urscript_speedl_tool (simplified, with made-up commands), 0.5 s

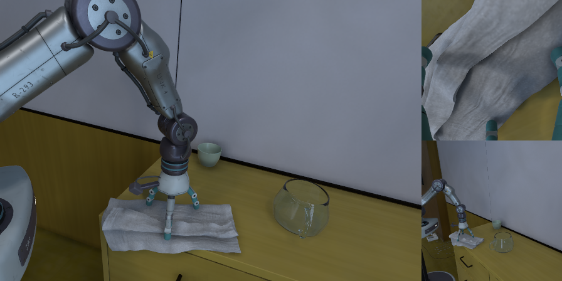R -45 414 463, 0 100 0, -3 0 100, 119, tips 0 -69 123, 60 34 123, -60 35 123. Camera 1180, 5 41 91, 99 -13 0

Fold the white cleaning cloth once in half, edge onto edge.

speedl(in_tool([0.000, 0.000, 0.014, 0.00, 0.00, 0.00]), a=5)
rq_move(0)
set_thumb([0.000, 0.000, 0.000])
set_index([0.000, 0.000, 0.000])
set_middle([0.000, 0.000, 0.000])
